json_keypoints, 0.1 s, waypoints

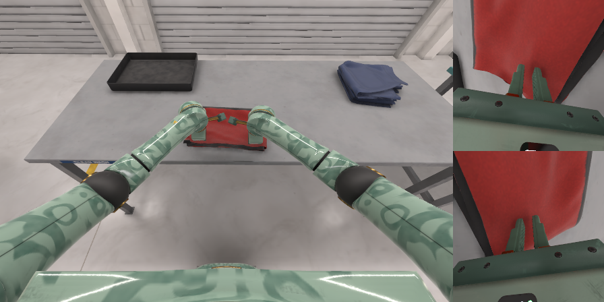R 625 -104 823, 53 0 -85, 85 0 53, 15. L 635 98 830, 53 -1 -85, -85 1 -53, 16. Base. Head 0 54. Camera 134 0 1377, 58 0 -81, 0 -100 0
{"right": {"points": [560.7, -103.9, 924.9, 609.9, -103.8, 814.0, 639.7, -103.7, 832.9]}, "left": {"points": [571.1, 98.6, 932.0, 619.6, 97.8, 820.8, 650.1, 97.5, 839.9]}, "base": [0.0, 0.0, 0.000], "head": [-0.001, 0.948]}

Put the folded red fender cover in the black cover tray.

{"right": {"points": [560.7, -104.0, 920.5, 609.4, -104.0, 809.3, 640.1, -104.0, 828.7]}, "left": {"points": [583.4, 98.6, 926.7, 631.9, 97.8, 815.5, 662.4, 97.5, 834.6]}, "base": [-0.4, 0.0, 0.000], "head": [0.001, 0.948]}
